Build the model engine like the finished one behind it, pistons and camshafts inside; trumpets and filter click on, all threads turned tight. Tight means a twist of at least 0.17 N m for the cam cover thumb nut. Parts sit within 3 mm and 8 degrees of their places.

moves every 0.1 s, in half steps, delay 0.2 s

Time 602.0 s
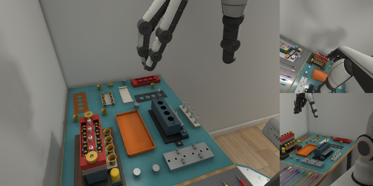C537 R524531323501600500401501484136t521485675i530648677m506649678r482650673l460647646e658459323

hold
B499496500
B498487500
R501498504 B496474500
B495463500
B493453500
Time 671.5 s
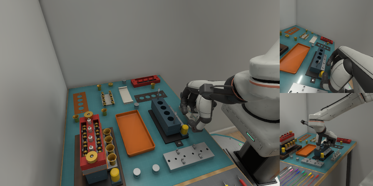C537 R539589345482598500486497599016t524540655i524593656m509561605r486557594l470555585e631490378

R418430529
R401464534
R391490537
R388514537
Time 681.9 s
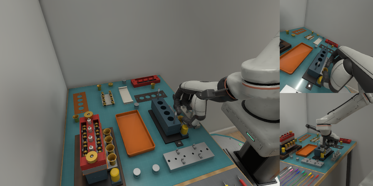C537 R538600352481598500469494595009t524544655i525586657m509564590r485561580l469559573e633489381

Rm500500508r500499505l501499504
Rt500501500m500499507r500500503l501500502
Rm500499505r500500503l501500502
Rr500500503
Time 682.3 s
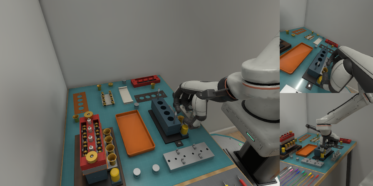C537 R538600352481598500469494595017t524540654i524593657m509562601r486557588l469556580e633489381

Rr500500503l500500502
R501494502m500500501r500500503l500500503
R500468503
R494436502500498500500
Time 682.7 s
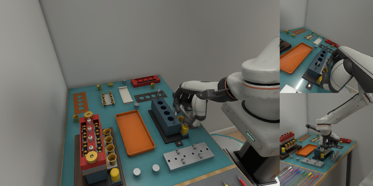C537 R538600352481598500469494595016t524540655i524593657m509562605r486557592l469556582e634489381

R475414505500496497500l501499501
R453408505500494497500
R425424507500492500500
R402446510501490502500
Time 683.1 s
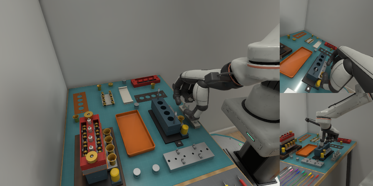C537 R534585353482598499467495594016t524540655i524593657m509561605r486557594l470556585e637488384

R388470512501488502500
R384488510501488502500
R384502510500488503500
R382512511500488503500
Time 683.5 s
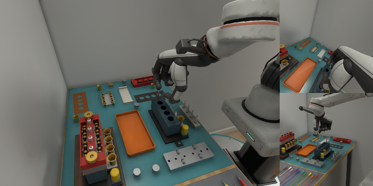C537 R512575354483599498459495591016t524540655i524593657m509561605r486557594l470555585e625490379

R384520513500488503500
R388526512498488504500
R390530510499486506500
R391536509501488504500
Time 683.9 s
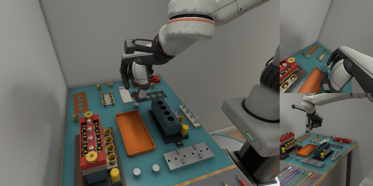C537 R486579356485599496451495587016t524540655i524593657m509561605r486557594l470555585e607497373

R390542510501488504500
R394548509498488504500
R402550510498490504500
R410554509499492506500
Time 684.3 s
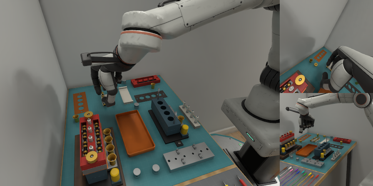C537 R462587358485599495443495582016t524540655i524593657m509561605r486557594l470555585e589509371

R424554508
R440552505498496504500
R461546503
R477542503
